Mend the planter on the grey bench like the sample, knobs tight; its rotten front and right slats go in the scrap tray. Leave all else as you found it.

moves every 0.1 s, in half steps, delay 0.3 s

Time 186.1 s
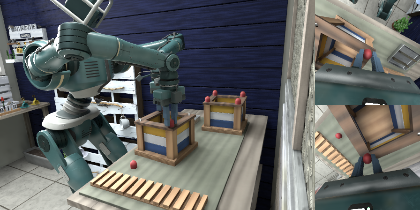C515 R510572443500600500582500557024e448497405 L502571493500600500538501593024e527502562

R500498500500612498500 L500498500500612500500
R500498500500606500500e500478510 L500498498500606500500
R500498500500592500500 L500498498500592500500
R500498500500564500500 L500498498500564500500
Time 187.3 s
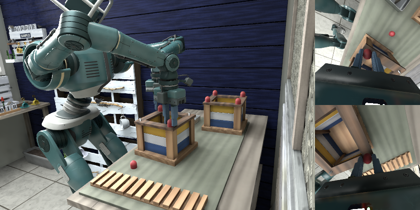C515 R510572443500600500568500427031e449490408 L502571492499600500597500476030e527505562

R500502500500468500500 L500500502500466500500e498490498
R500500500500436500500 L500500500500436500500
R500500500500410500500 L500500500500412500500
R500500500500396500500 L500500500500396500500
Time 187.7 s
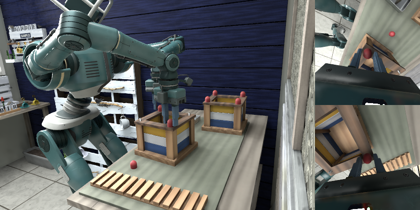C515 R510572443500600500571500430034e449490408 L502571493500600500598500481034e527505562

R498500500500390500500 L500500500500388500500e498490498
R500500500500388500500 L500500500500388498500
R500500500500388500500 L500500500500388498500
R500500500498388500500e498508496 L500500500500388500500e500494498
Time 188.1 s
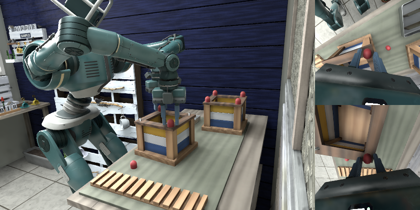C515 R510572443500600500598500480034e448493407 L502571493500600500593501537034e527504562

R500500500500388500500 L500500500500388500500
R500500500500386500500 L500500500500388500500
R500500498500386500500 L502500500500386500500e498490498
R500500500500388500500 L502500500498386500500
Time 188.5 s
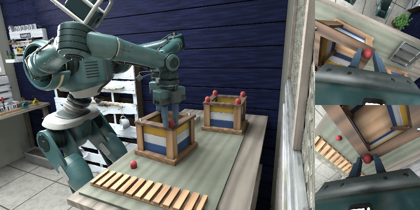C515 R510572443500600500574500567034e448496405 L502571492500600500525500597034e527502562

R500500500500388500500 L500500500500388498500
R500500500500388500500 L498500500500388500500e498492496
R500500500500388500500 L500500500500388500500
R500500500500388500500e498502498 L500500502500388500500
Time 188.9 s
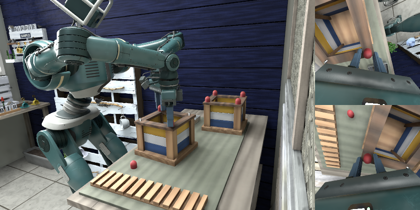C515 R510572443500600500510500600034e448499404 L502571492500600500453500589034e527501561

R500500500500388500500 L500500502500388500500
R500500500500388500500 L500500500500388500500e498488498
R500500500500388500500 L500500500500386500500
R500500500500388500500 L500500498498388498500
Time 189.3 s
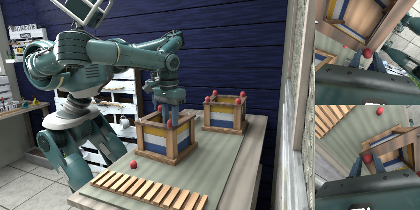C515 R510572443500600500426500567034e448501403 L502571493500600500401500515034e526499561

R500500500500386500500 L500500500500388498500e498488500
R500500500500388500500 L500500500500388500500
R500500502500388500500 L500500500500388500500e496486496
R500500502500388500500 L500500500498388500500
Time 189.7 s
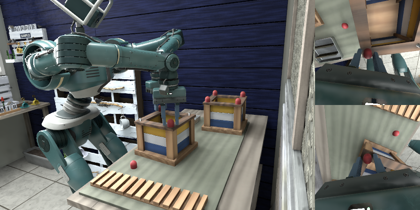C515 R510572443500600500400500490034e448503403 L502571493500600500422500437034e526498561

R500500500498388500500 L500498500498388500500
R500500498498388500500e500500500 L500500500500386500500e496486496
R500500500500386500500 L500500500500386500500
R500500500500390500500 L500500500500390500500
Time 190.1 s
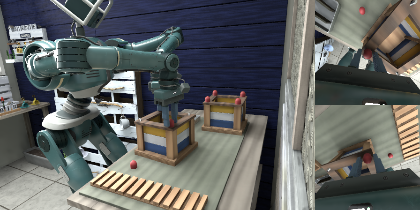C515 R510572443500600500440500420034e447506402 L502571492500600500494500400034e525495560

R500500500500402500500 L500500502500402500500
R500500500500420500500 L500500500500420498500
R500500500500452500500 L500500500500454498500
R500498500 L500498500500484500500
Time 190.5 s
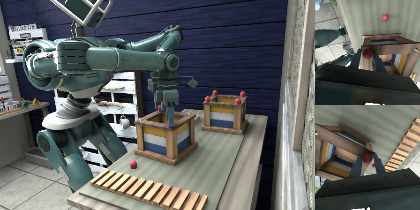C515 R510572443500600500518500402034e447507402 L502571493499600500569501428034e525493560

hold
hold
R500500500500500500482 L500500500500500500482
hold
